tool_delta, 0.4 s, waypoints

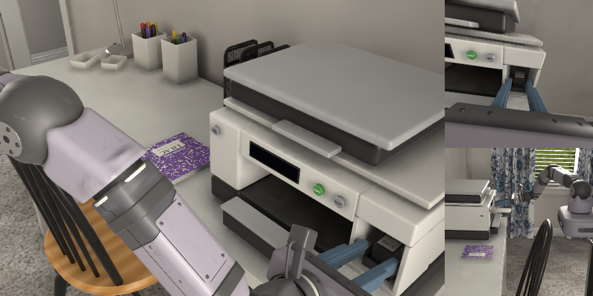R 223 490 482, 73 27 63, 65 0 -76, 39. Camera 604, 0 53 85, 100 0 0

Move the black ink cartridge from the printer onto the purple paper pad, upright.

R512501559500500500496
